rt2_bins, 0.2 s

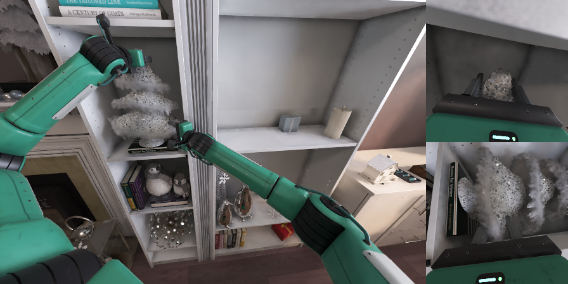R 562 488 1207, 28 96 1, -1 -1 100, 41. L 573 614 1469, 89 46 -2, 46 -89 0, 63. Camera 135 49 1471, 76 42 -49, 48 -88 0

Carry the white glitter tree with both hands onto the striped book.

0 129 128 126 128 128 128 174 129 128 126 128 128 128 124
